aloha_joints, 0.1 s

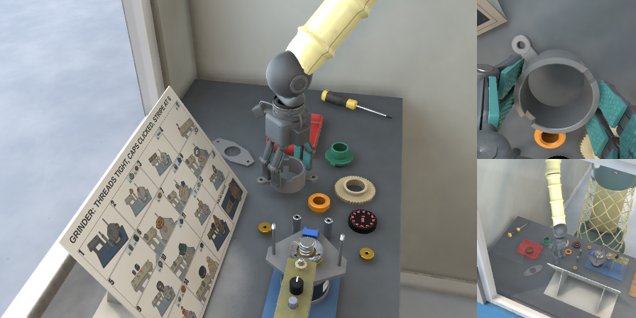R joints 116 20 24 83 -45 -46 77, 859 -240 67, 0 0 -100, -75 -66 0, 76. Torso joints 731. Base. Camera 844 585 760, 11 -77 -63, -99 -10 -5
[2.028, 0.353, 0.421, 1.447, -0.790, -0.795, 1.339, 0.68, 0.731, 0.000, 0.000, 0.000]

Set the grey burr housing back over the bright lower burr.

[2.084, 0.320, 0.421, 1.475, -0.753, -0.818, 1.395, 0.59, 0.731, 0.000, 0.000, 0.000]
